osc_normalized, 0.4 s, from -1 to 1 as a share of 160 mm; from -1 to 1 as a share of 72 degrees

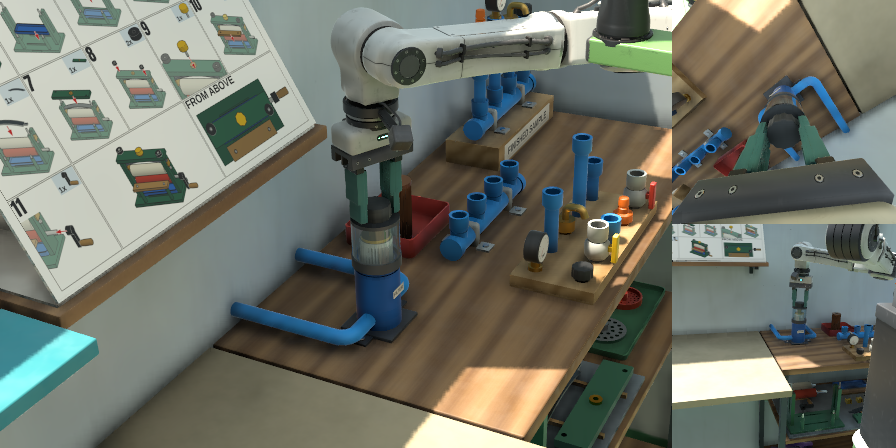R 841 10 181, 0 0 -100, 36 93 0, 40. Base. Camera 85 1080 849, 54 -70 -47, -81 -58 -5

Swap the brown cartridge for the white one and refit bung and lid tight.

[0.000, 0.001, -0.002, 0.004, -0.006, -0.712, -0.13, 0.000, 0.000, 0.000]
